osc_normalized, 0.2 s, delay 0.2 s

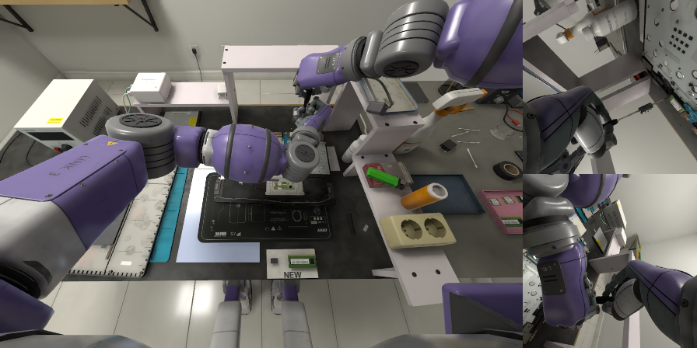R 556 -124 200, 57 -12 -81, 20 98 -1, 4, tips 15 37 123, 24 58 125, 7 54 124, -10 43 56. L 568 -121 145, 94 30 -15, -31 95 -7, 0, tips 17 -38 105, 19 -55 107, 7 -43 65, -10 -42 57. Base. Head 0 63. Camera 164 0 501, 46 0 -89, 0 -100 0

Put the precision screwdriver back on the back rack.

[0.001, 0.002, -0.001, 0.005, 0.003, -0.086, 1.00, 0.000, 0.000, 0.000, 0.000, 0.000, 0.000, 0.000, 0.000, 0.000, 0.000, 0.000, 0.000, 0.004, -0.005, -0.007, 0.007, -0.011, -0.088, 1.00, 0.000, 0.000, 0.000, 0.000, 0.000, 0.000, 0.000, -0.006, -0.003, 0.000, 0.000, 0.000, 0.000, 0.000, 0.000, 0.000, 0.000]
